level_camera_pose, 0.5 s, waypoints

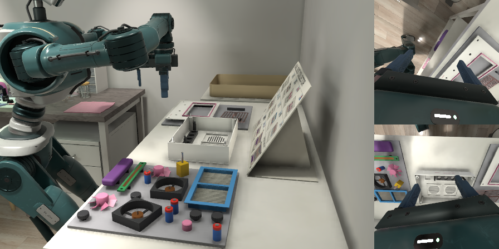R -77 258 1118, 1 100 1, -3 -1 100, 87. L -159 329 1576, 0 100 -1, 100 0 10, 110. Base. Camera 462, -1 32 95, 100 2 0
R481565529501600501497499600087 L460582644500600499600500510110 B500500500

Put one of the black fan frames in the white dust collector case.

R485582483500600500512500599087
